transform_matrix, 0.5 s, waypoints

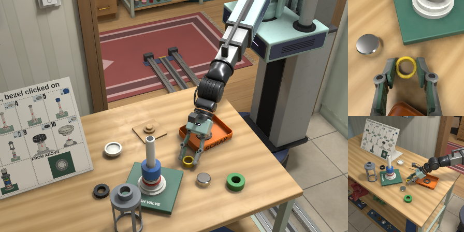R 601 490 26, 55 49 -67, 67 -75 0, 35. Camera 1029 1316 1021, -31 -68 -66, -91 41 1
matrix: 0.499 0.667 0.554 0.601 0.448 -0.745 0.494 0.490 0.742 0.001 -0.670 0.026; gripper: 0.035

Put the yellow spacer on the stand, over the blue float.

matrix: 0.509 0.649 0.566 0.624 0.433 -0.761 0.483 0.509 0.744 -0.002 -0.668 0.168; gripper: 0.027
